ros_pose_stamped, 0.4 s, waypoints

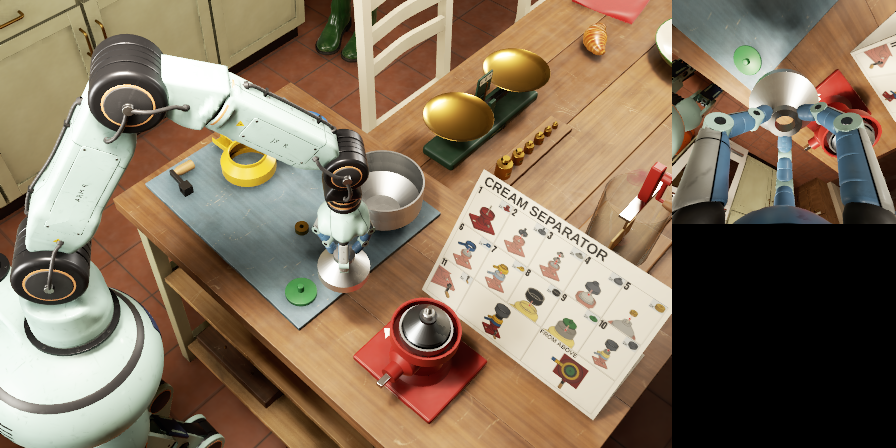R 372 -296 220, 1 0 -100, 19 -98 0, 33, tips 0 -23 146, 22 13 146, -21 14 146. Base. Camera -224 -810 1303, 46 41 -78, 66 -75 0
pose: {position: {x: 0.3722, y: -0.2958, z: 0.2197}, orientation: {x: 0.995, y: 0.095, z: 0.003, w: 0.000}}
gripper: {position: 0.0331}
thumb: {thumb_x: 0.0000, thumb_y: -0.0233, thumb_z: 0.1460}
index: {index_x: 0.0216, index_y: 0.0129, index_z: 0.1459}
middle: {middle_x: -0.0212, middle_y: 0.0136, middle_z: 0.1461}
base: {forward: 0.0000, left: 0.0000, turn_left: 0.000}

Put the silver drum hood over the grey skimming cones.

pose: {position: {x: 0.3859, y: -0.4287, z: 0.2782}, orientation: {x: 0.995, y: 0.095, z: 0.002, w: 0.003}}
gripper: {position: 0.0184}
thumb: {thumb_x: 0.0000, thumb_y: -0.0088, thumb_z: 0.1401}
index: {index_x: 0.0046, index_y: 0.0039, index_z: 0.1379}
middle: {middle_x: -0.0026, middle_y: 0.0030, middle_z: 0.1362}
